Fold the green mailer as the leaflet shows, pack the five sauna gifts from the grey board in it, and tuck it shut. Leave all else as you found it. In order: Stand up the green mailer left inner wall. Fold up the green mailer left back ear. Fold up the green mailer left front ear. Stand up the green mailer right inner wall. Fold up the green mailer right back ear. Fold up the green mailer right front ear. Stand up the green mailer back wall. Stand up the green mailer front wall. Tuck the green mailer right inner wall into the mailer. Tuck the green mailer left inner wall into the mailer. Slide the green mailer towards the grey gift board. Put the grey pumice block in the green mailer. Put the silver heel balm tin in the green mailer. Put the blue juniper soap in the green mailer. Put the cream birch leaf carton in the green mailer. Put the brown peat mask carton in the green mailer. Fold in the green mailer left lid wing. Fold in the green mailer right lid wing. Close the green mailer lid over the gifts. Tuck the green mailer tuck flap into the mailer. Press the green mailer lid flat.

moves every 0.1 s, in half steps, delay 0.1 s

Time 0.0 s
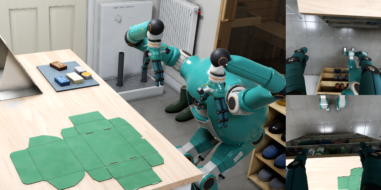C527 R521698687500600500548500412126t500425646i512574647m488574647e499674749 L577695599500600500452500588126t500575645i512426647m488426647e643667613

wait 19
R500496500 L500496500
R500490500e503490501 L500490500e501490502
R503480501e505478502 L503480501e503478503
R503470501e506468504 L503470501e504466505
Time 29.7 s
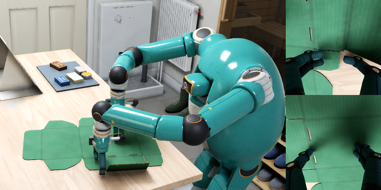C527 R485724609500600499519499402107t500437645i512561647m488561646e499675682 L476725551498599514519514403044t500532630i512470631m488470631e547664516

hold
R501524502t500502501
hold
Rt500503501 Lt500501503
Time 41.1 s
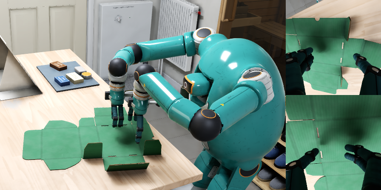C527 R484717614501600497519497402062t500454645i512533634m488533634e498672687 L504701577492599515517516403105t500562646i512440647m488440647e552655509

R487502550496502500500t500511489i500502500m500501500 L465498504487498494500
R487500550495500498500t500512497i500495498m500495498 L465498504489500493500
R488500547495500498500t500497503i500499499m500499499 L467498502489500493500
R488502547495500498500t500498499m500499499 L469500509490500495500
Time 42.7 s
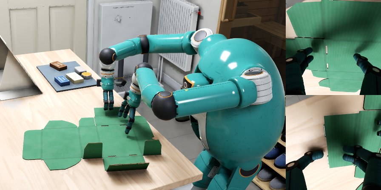C527 R474727658503599487518486403044t500469630i512529631m488529631e512675729 L495722620474597498518503402106t500562646i512439647m488439647e528663548

R502518499 L502524499
hold
hold
R501514497497500499500t500499504 Lt500498501i500498501
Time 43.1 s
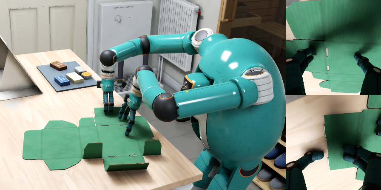C527 R474729658502599488519487403042t500470627i512529631m488529631e512676728 L495723620473596499518504402107t500564645i512440646m488439647e528664549

hold
R500512496t500498505 Lt500497501
R502512489 Li500497501
R504512482t500497506
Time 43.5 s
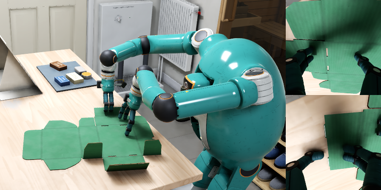C527 R474729658502599488519488402042t500470627i512529631m488529631e512676728 L495723620473596499518504402107t500564645i512440646m488439647e528664548

R505512474 Lt500496501
R505510474
R504498482504500499500 L501524497
R501486487513500500500t500501504 Li500497500
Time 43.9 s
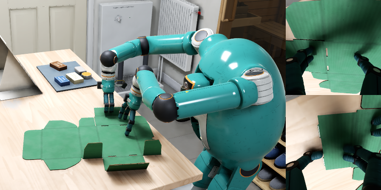C527 R474728655502599488518488402046t500467630i512530631m488529631e510676726 L495723620473596499518504402107t500563645i512440647m488439647e528664548

R501474487520500503500t500503502 Lt500496502
R502464482523500504500t500505500
R502464478518500504500t500506498 Lt500496502i500497500
R502468478t500507497
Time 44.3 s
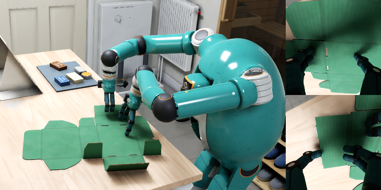C527 R475723653500600503518503402049t500464635i512530631m488529631e505673719 L495723620473596499518503402106t500563645i512439647m488439647e528664548

R502472478489500498500t500509496e498486501 Li500496500
R503476480471500496500t500510495 Lt500495501
R503480480463498493500t500511494
R502482478460498491500t500512494
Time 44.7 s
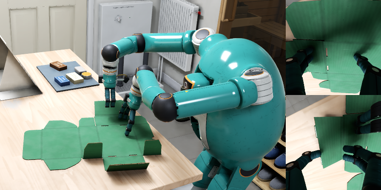C527 R475716650500600498518498402050t500463633i512530631m488529631e505670719 L495723620473596498518503402106t500563646i512440647m488439647e528664548

R505482468460500491500t500512495
R506482459461500493500t500511496
R508490452460498491500t500507499
R507498450463500493500t500503502 Li500496500
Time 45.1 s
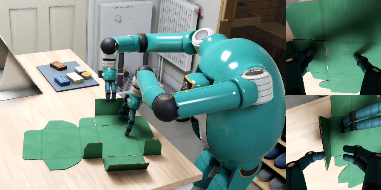C527 R477711644506595470518470406039t500474625i512530631m488529631e509673724 L496723620473596498518503402106t500562646i512439647m488439647e528664548

R508506452473500495500t500499503
R507514455483500496500t500496504
R502514471t500494505 Lt500496500
Rt500494504
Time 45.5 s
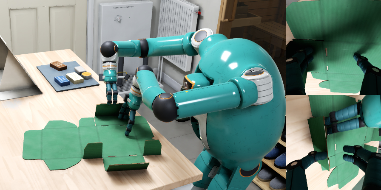C527 R478711635509588453517452414035t500478626i512530631m488529631e510679723 L496723620473596498518503402106t500562646i512439647m488439647e528664548

R497500499498500501500t500494503
Rt500495502 Lt500496501i500497500
Rt500496501
hold
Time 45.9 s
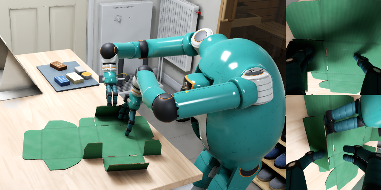C527 R479712632510587451516450415043t500470630i512530631m488529631e510680723 L496723620473596499518504402106t500562645i512439647m488439647e528664548

Rt500498500
hold
R498494505502500499500t500499500 Lt500496502
R497480510504500500500
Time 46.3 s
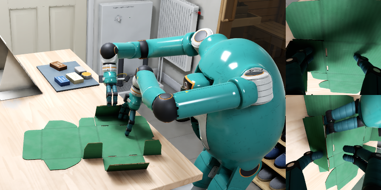C527 R479712632510587451516450415045t500467630i512530631m488529631e510680723 L496723620473596499518504402106t500562645i512439647m488439647e528664548

R495466515507500502500t500501500
R493458520510500503500t500502499 Li500497500
R467472510518500502500 L500512500
R431498494527500503500 L499494498
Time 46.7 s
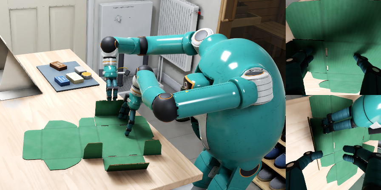C527 R478706635509589455517454413046t500467630i512530631m488529631e509675723 L496723620473596498518503402106t500562646i512439647m488439647e528664548

R415516485532500505500t500501500 L496480478502500493500
R419524483530500506500 L489470447501500487500t500499500i500501500
R444540487524500506500 L484478418501500480500t500503499i500502500
R474558493517500504500 L481492403502500476500
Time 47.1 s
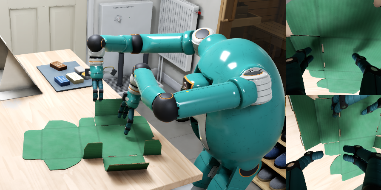C527 R462706634505597475518475405044t500469630i512530631m488529631e500668708 L495719614479598499518503402104t500559647i512436647m488439647e529662544

R491568499510500503500 L480502401504500475500
R497570499507500502500 L479504405502500476500i500501500
R502562499 L485520431500500483500
R502554499504500500500 L494538466501500491500
